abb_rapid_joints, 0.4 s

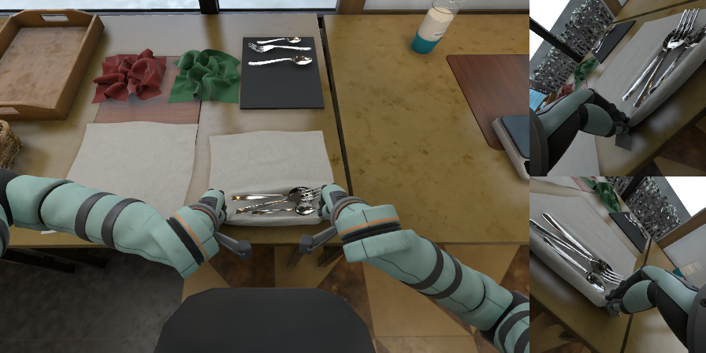R joints 20 32 -44 142 46 -130 104, 344 -123 34, -2 -1 -100, 100 1 -2, 0, tips 11 31 106, 21 37 104, 2 40 106. L joints 58 44 -83 139 60 -128 147, 337 94 23, -2 1 -100, -100 -1 2, 0, tips 12 -32 106, 21 -38 104, 4 -41 106. Torso joints 193. Base. Head 0 52. Camera 162 0 543, 46 0 -89, 0 -100 0
T_ROB_R: MoveAbsJ [20.0,32.1,-44.4,141.8,45.7,-130.0,103.5], vmax, fine, tool0;
T_ROB_R: g_MoveTo 0.0;
T_ROB_R: Set_thumb [11.0,31.0,105.7];
T_ROB_R: Set_index [20.6,37.1,103.7];
T_ROB_R: Set_middle [1.6,40.3,106.1];
T_ROB_L: MoveAbsJ [57.8,44.0,-82.5,139.3,60.2,-127.6,147.2], vmax, fine, tool0;
T_ROB_L: g_MoveTo 0.0;
T_ROB_L: Set_thumb [12.4,-31.6,105.7];
T_ROB_L: Set_index [21.4,-38.4,104.3];
T_ROB_L: Set_middle [4.0,-40.6,106.4];
Set_torso [193.3];
Set_base [0.0,0.0,0.0];
Set_head [0.1,51.5];

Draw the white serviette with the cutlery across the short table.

T_ROB_R: MoveAbsJ [20.5,30.6,-42.3,141.2,49.2,-132.3,103.4], vmax, fine, tool0;
T_ROB_R: Set_thumb [14.1,51.4,98.5];
T_ROB_R: Set_index [16.8,29.7,101.0];
T_ROB_R: Set_middle [3.6,33.5,102.7];
T_ROB_L: MoveAbsJ [59.7,45.1,-79.9,139.8,64.9,-127.0,146.2], vmax, fine, tool0;
T_ROB_L: Set_thumb [14.2,-50.2,99.1];
T_ROB_L: Set_index [15.9,-29.1,100.2];
T_ROB_L: Set_middle [4.2,-33.8,103.0];
Set_base [-0.1,-0.2,0.0];
